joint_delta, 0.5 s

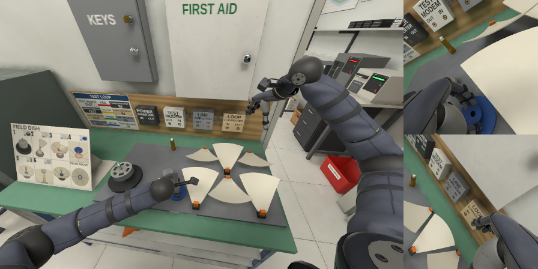R joints 65 68 -31 110 -109 95 -150, 512 -372 1190, 0 0 -100, 100 0 0, 96, tips 15 -12 123, 21 106 124, 4 106 125, -13 107 122, -28 104 102. L joints 56 21 -83 107 -157 81 -99, 492 -19 883, -1 -8 -100, -100 9 0, 28, tips 15 -23 124, 24 -66 125, 6 -66 125, -10 -40 59, -21 -39 54. Torso joints 744. Base. Camera 133 -26 1469, 76 -24 -61, -30 -95 0

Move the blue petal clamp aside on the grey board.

R500501500500500499500500 L582489548392605454407485t502481495i499509498m500509497r499498497l500499498
